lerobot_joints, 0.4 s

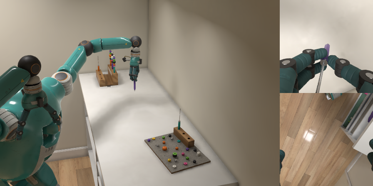R joints 169 100 -91 121 140 -116 4, 279 -284 1166, -1 0 -100, 47 88 0, 126, tips 0 -75 146, 12 74 147, -12 74 147. L joints 105 120 -83 76 -70 95 65, 351 654 985, -1 -6 -100, 10 99 -6, 0, tips 0 9 144, 12 -7 146, -12 -7 146. Torso joints 394. Base. Camera 894 -1132 1772, -25 87 -43, 96 28 0
{"right_j1.pos": 169.3, "right_j2.pos": 99.8, "right_j3.pos": -90.5, "right_j4.pos": 121.2, "right_j5.pos": 139.9, "right_j6.pos": -115.6, "right_j7.pos": 3.9, "right_grip.pos": 100, "right_thumb_x.pos": 0.0, "right_thumb_y.pos": -74.9, "right_thumb_z.pos": 145.6, "right_index_x.pos": 11.5, "right_index_y.pos": 73.6, "right_index_z.pos": 146.7, "right_middle_x.pos": -11.5, "right_middle_y.pos": 73.6, "right_middle_z.pos": 146.7, "left_j1.pos": 105.3, "left_j2.pos": 120.0, "left_j3.pos": -83.3, "left_j4.pos": 76.1, "left_j5.pos": -69.8, "left_j6.pos": 95.4, "left_j7.pos": 65.3, "left_grip.pos": 0, "left_thumb_x.pos": 0.0, "left_thumb_y.pos": 9.3, "left_thumb_z.pos": 144.2, "left_index_x.pos": 11.5, "left_index_y.pos": -6.8, "left_index_z.pos": 145.8, "left_middle_x.pos": -11.5, "left_middle_y.pos": -6.6, "left_middle_z.pos": 145.6, "t1.pos": 393.5, "forward.pos": 0.0, "left.pos": 0.0, "turn_left.pos": 0.0}

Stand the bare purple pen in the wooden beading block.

{"right_j1.pos": 169.2, "right_j2.pos": 99.9, "right_j3.pos": -90.5, "right_j4.pos": 121.2, "right_j5.pos": 139.8, "right_j6.pos": -115.6, "right_j7.pos": 3.9, "right_grip.pos": 100, "right_thumb_x.pos": 0.0, "right_thumb_y.pos": -74.9, "right_thumb_z.pos": 145.6, "right_index_x.pos": 11.5, "right_index_y.pos": 73.6, "right_index_z.pos": 146.8, "right_middle_x.pos": -11.5, "right_middle_y.pos": 73.6, "right_middle_z.pos": 146.8, "left_j1.pos": 105.3, "left_j2.pos": 120.0, "left_j3.pos": -83.2, "left_j4.pos": 76.1, "left_j5.pos": -69.8, "left_j6.pos": 95.4, "left_j7.pos": 65.4, "left_grip.pos": 0, "left_thumb_x.pos": 0.0, "left_thumb_y.pos": 3.3, "left_thumb_z.pos": 141.2, "left_index_x.pos": 11.5, "left_index_y.pos": -1.6, "left_index_z.pos": 143.8, "left_middle_x.pos": -11.5, "left_middle_y.pos": -2.4, "left_middle_z.pos": 143.7, "t1.pos": 393.5, "forward.pos": -47.2, "left.pos": 64.3, "turn_left.pos": -0.1}
